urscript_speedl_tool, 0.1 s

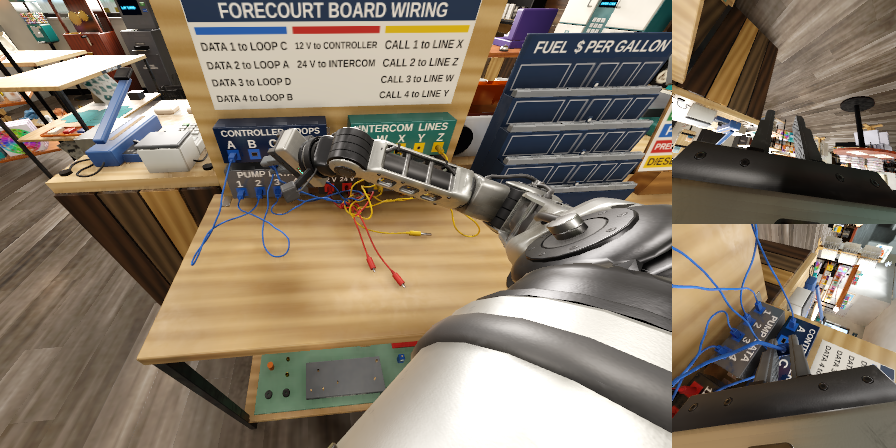R -136 260 461, -76 39 52, -56 -80 -21, 15. L -512 230 17, -41 76 50, -77 0 -64, 27. Base. Head -40 43. Camera 472, 0 68 73, 100 0 0

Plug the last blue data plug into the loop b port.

speedl(in_tool([-0.004, 0.002, 0.030, 0.23, -0.06, -0.17]), a=5) # right
rq_move(238) # right
speedl(in_tool([0.000, 0.000, 0.000, 0.00, 0.00, 0.00]), a=5) # left
rq_move(193) # left
set_base([0.000, 0.000, 0.00])
set_head([0.00, 0.00])
